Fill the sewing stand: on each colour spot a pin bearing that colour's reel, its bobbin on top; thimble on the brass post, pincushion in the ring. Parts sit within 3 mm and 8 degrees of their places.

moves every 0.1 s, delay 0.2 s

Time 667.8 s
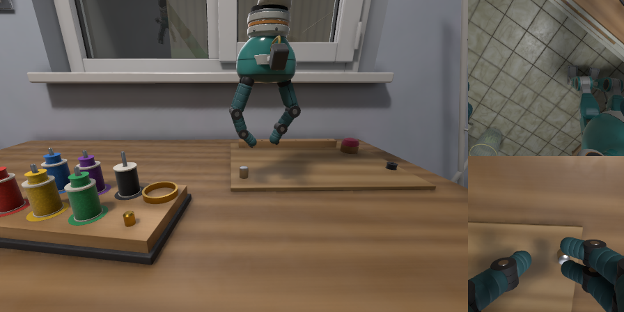C520 R513522335500600501400500490025t500478646i512520646m488521647e586451323 L378429229500600500583500555126t500575645i512426647m488426647e402406168 E466520

R550508514500501500500
R550508514500502500500
R550508514500502499500
R550508514
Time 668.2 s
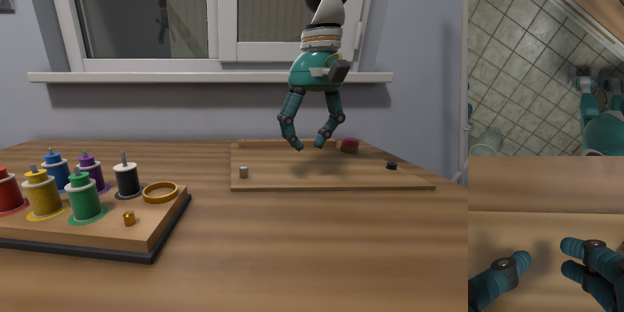C520 R535526341499600500400499493025t500478646i512520646m488521647e601447311 L378429229500600500583500555126t500575645i512426647m488426647e402406168 E466520

R549508513500501499500
R550508513500502499500
R550508514e512496482
R549508514500501500500
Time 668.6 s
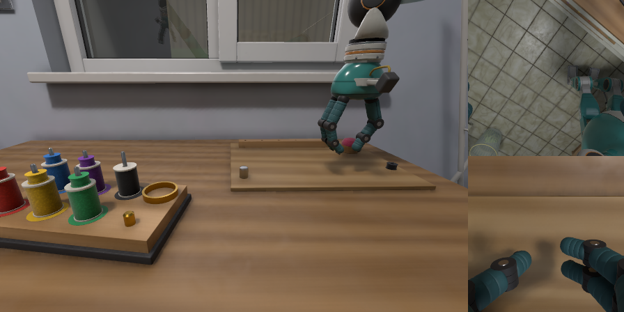C520 R556530347500600500400500495025t500478646i512520646m488521647e608442301 L378429229500600500583500555126t500575645i512426647m488426647e402406168 E466520

R546507513500501500500
R543507510499502499500
R535506510
R528505508
